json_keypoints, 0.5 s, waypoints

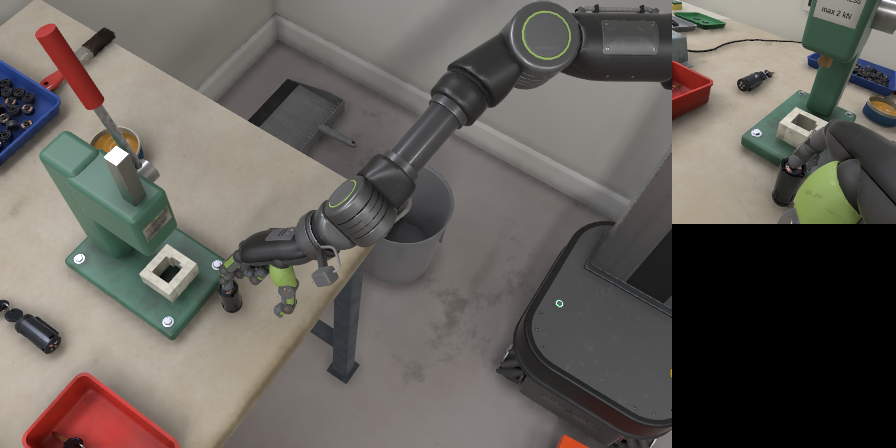R 618 -518 68, 47 8 -88, 15 -99 -1, 45, tips 16 9 109, 16 91 108, 6 50 71, -12 46 64, -26 44 58. Camera 881 -211 965, -41 -27 -87, -57 82 1
{"arm": {"points": [561.6, -527.8, 173.5, 613.3, -486.4, 68.3, 623.3, -550.4, 67.9], "thumb": [16.5, 9.3, 109.4], "index": [16.4, 90.9, 107.8], "middle": [6.4, 49.7, 70.7], "ring": [-12.0, 46.4, 63.5], "little": [-26.0, 43.5, 57.8]}}

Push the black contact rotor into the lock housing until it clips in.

{"arm": {"points": [560.6, -526.5, 160.0, 612.5, -485.2, 54.9, 622.5, -549.3, 54.6], "thumb": [16.3, 9.5, 108.7], "index": [16.4, 90.7, 107.9], "middle": [6.4, 49.8, 70.3], "ring": [-12.0, 46.6, 63.1], "little": [-26.0, 43.5, 57.9]}}
